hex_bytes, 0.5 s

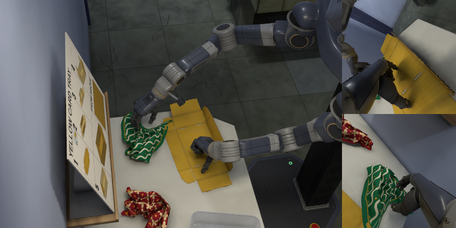R -88 1428 1074, -13 99 -8, -84 -15 -52, 44, tips 15 18 124, 24 76 126, 7 77 126, -10 40 66, -21 39 60. L 126 1470 946, -37 93 -6, 20 1 -98, 68, tips 15 11 122, 15 -100 125, 6 -44 75, -10 -40 67, -22 -39 60. Base. Camera 1484, 1 79 62, 100 -1 0

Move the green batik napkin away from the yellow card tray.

82E47566D8CD7FE80688180080080080080080080080080080080080080080080080080080080080080073D80080080080080E801800800800800800800800800800800800800
